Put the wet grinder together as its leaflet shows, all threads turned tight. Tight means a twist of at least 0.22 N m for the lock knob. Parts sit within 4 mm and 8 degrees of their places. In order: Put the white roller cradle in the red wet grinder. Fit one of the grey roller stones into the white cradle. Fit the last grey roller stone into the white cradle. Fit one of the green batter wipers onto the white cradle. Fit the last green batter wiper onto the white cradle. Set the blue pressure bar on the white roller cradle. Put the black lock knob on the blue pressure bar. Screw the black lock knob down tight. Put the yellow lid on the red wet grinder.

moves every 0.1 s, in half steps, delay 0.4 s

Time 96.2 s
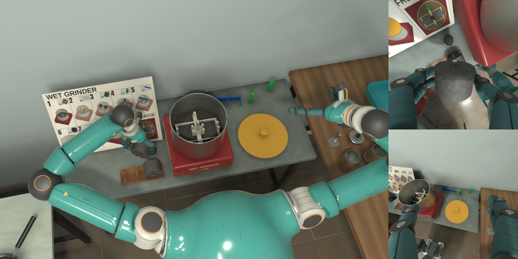C563 R593727388465565568590502545127t500425646i512574647m488574647e661748346 L456800384512599500594489468065t500543645i512461647m488461647e397748331

L541442523503536503500e539478548
L542444521501536504500
L544444523504536505500
L549448526503536503500
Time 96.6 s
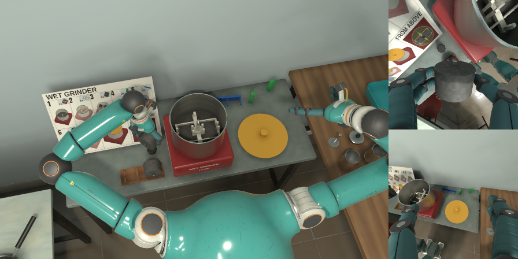C563 R593727388465565568590502545127t500425646i512574647m488574647e661748346 L465788389509600499582492444065t500543645i512461647m488461647e404745342

L555456529503536503500e555468542
L561470534503536503500e560464538
L567490534503536503500e563472538
L567518534503536503500e558486537
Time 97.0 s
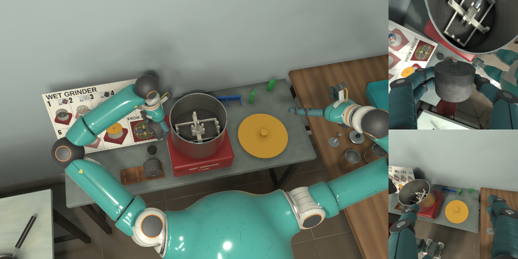C563 R593727388465565568590502545127t500425646i512574647m488574647e661748346 L474776393506600498564495424065t500543645i512461647m488461647e413741353

L559544531504536505500e547500533
L544566523503530503500e528522529
L523576512503518500500e507534520
L508570503e498532513
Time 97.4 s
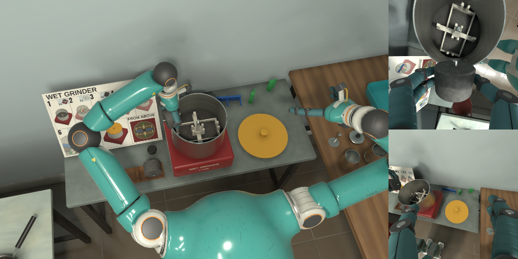C563 R593727388465565568589502545127t500425646i512574647m488574647e662748346 L485770399503600499545497411065t500543645i512461647m488461647e426735362

L503552500500502500500e494522505
L502528499
hold
hold
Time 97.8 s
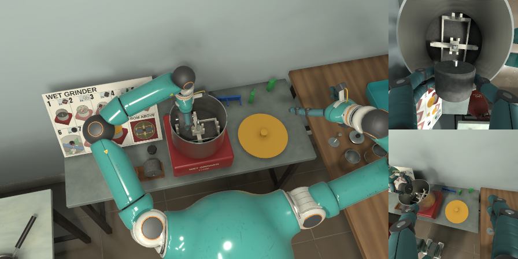C563 R593727388465565568589502545127t500425646i512574647m488574647e661748346 L496783405500600500521500402065t500543645i512461647m488461647e432738368

hold
L500496500
hold
hold
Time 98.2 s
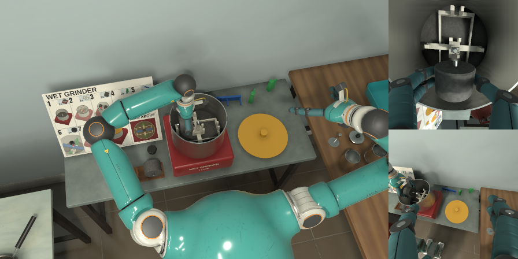C563 R593727388465565568589502545127t500425646i512574647m488574647e661748346 L496791406500600500520500402065t500543645i512461647m488461647e432742369

L498510501
L498522501500502500500
L498524501
L500518500
L500518497
L500522497
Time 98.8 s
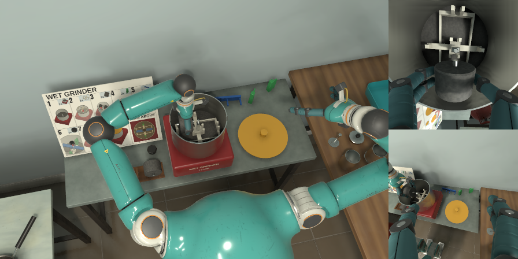C563 R593727388465565568589502545127t500425646i512574647m488574647e661748346 L496791406500600500521500402065t500543645i512461647m488461647e432742369

L500526500
L500528500
L502526499500498500500
L500520497
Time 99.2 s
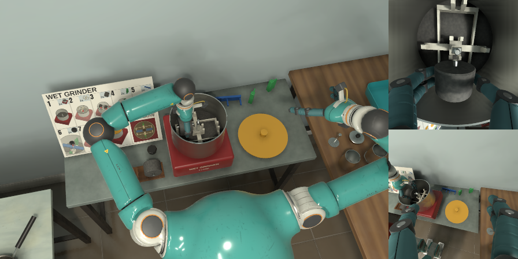C563 R593727388465565568589502545127t500425646i512574647m488574647e661748346 L496797406500600500520500402065t500543645i512461647m488461647e431745370

L500518497
L500514500
L500508500
hold
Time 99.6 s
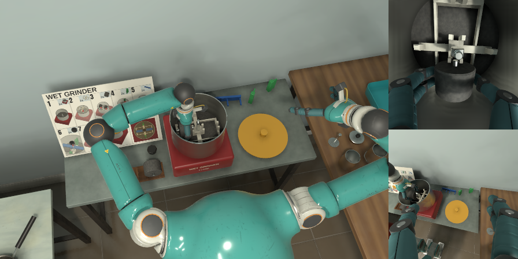C563 R593727388465565568589502545127t500425646i512574647m488574647e661748346 L496803406500600500520500402065t500543645i512461647m488461647e430748370

hold
hold
hold
L500502500t500492499i500507499m500507499
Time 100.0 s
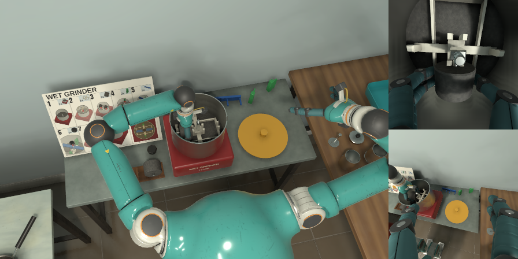C563 R593727388465565568589502545127t500425646i512574647m488574647e661748346 L496807406500600500521500402065t500544645i512461647m488461647e430750371

Lt500499500i500500501m500500501
Lt500501500i500498500m500498500
Lt500502500i500497500m500497500
Lt500503500i500496500m500496500
Lt500506500i500492500m500492500
hold
Lt500502500
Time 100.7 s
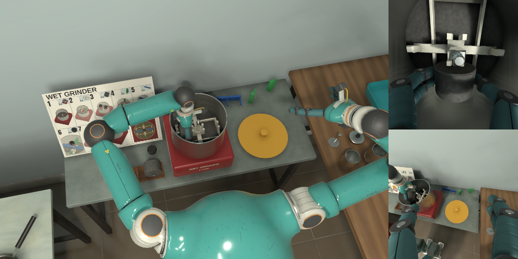C563 R593727388465565568589502545127t500425646i512574647m488574647e661748346 L496807406500600500521500402068t500545645i512460647m488460647e430750371

Lt500499500
hold
L500490500
L500472500
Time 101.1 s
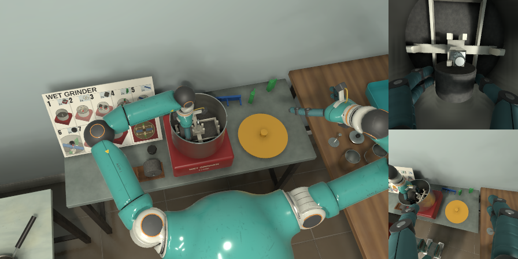C563 R593727388465565568589502545127t500425646i512574647m488574647e661748346 L496807406500600500521500402080t500551645i512453647m488453647e430750371

L498446501
L498424501e509456492
L497414497500496500500t500501500i500498500m500498500
L492418494500490500500
L482430489499482498500
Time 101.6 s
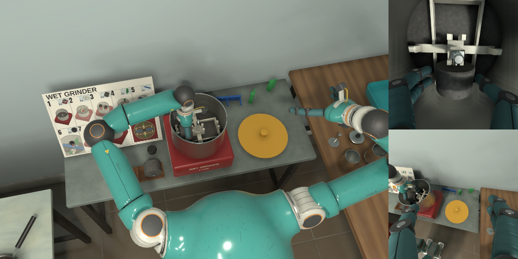C563 R593727388465565568589502545127t500425646i512574647m488574647e661748346 L496805406500600500521500402081t500550645i512452647m488452647e430749370

L473442484497472497500
L466460476497466497500
L462482472497464497500
L459502472497464497500
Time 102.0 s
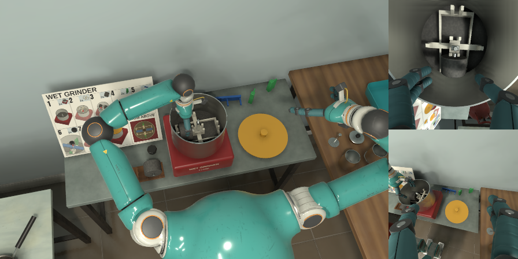C563 R593727388465565568589502545127t500425646i512574647m488574647e662748346 L495788405500600500524500403083t500550645i512451647m488451647e431740368

L459516472497462497500
L464524473497462497500
L466530476496464495500e461508465
L469532479496464495500e464508465
